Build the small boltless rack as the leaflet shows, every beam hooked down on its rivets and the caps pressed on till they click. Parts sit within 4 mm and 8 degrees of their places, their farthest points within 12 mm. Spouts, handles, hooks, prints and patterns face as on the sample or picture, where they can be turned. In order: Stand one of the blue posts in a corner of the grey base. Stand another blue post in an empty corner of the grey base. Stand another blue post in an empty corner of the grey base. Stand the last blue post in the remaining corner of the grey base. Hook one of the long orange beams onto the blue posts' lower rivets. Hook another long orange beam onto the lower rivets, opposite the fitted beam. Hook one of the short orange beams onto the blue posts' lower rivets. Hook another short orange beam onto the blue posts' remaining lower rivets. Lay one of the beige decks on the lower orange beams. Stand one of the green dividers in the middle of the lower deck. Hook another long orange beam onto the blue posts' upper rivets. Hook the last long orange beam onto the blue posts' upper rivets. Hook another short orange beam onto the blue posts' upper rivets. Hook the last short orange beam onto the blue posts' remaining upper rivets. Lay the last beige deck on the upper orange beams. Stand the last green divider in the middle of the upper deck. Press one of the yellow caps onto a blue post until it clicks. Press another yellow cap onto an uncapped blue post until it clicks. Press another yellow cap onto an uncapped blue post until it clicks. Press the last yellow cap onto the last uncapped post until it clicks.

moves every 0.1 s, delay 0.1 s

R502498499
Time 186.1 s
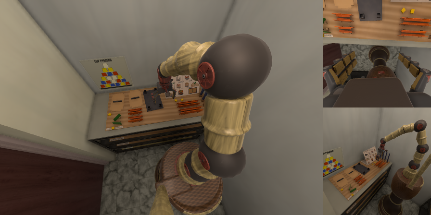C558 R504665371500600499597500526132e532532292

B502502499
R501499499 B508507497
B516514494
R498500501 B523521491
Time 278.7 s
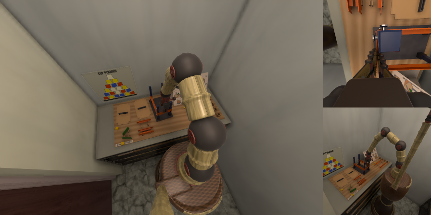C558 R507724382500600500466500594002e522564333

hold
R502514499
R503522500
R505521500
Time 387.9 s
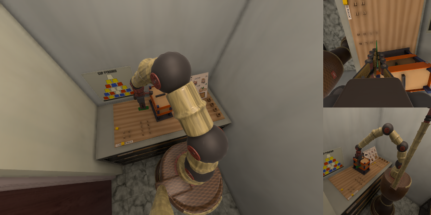C558 R465688376500600498479502598002e511549312

R535477537501496500500
R535478537500497499500
R536479537500497499500
R536484537500496499500
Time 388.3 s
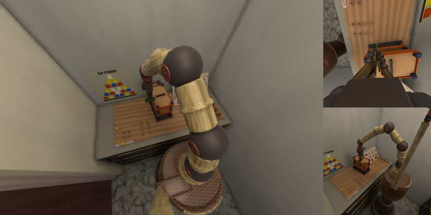C558 R477680390500600498474501597002e516548315

R536487538501496500500
R535497536501496499500
R531506532501497499500
R521516521
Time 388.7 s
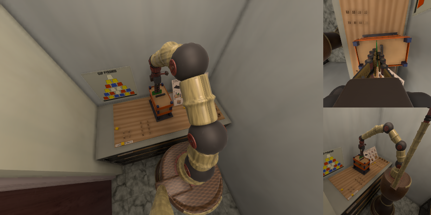C558 R491675406500600498469502595002e521551322

R511521510500499500500
R504519501
R501513499
hold
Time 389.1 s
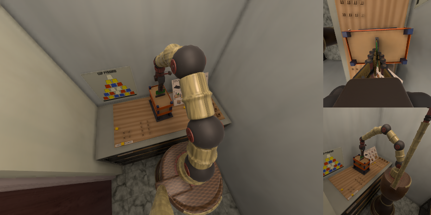C558 R497684411500600498467502594002e522556328

hold
hold
R502499499
hold
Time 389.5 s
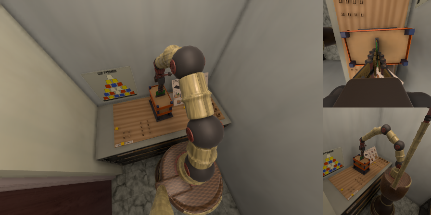C558 R497685412501600498467502594002e522556329

R501499499
hold
hold
hold
R501502499501500501500
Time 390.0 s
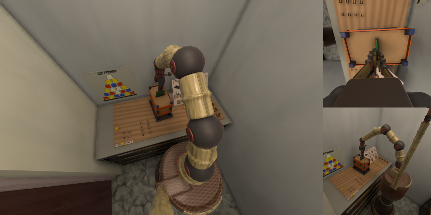C558 R497685412501600498467502594002e522556329

R501506499502500501500
R501509498
R501509499
R501510499
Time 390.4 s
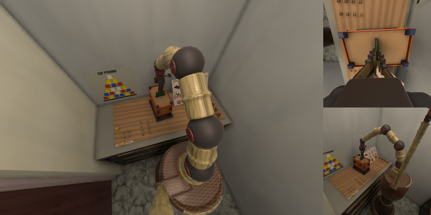C558 R497688412500600500467500594002e522557329

R501510499
hold
R502501499
hold
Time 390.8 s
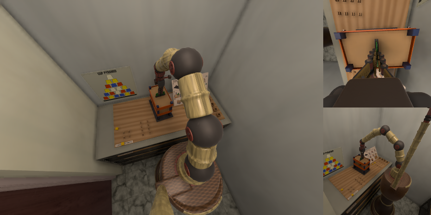C558 R496691412500600500467500594002e521559331

hold
R501501499500500500514
hold
hold
hold
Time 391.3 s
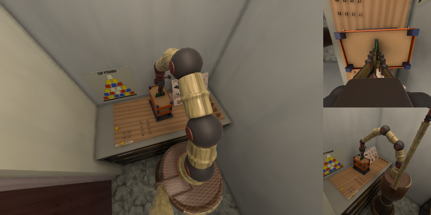C558 R496691412500600500467500594002e521559331

hold
hold
hold
hold
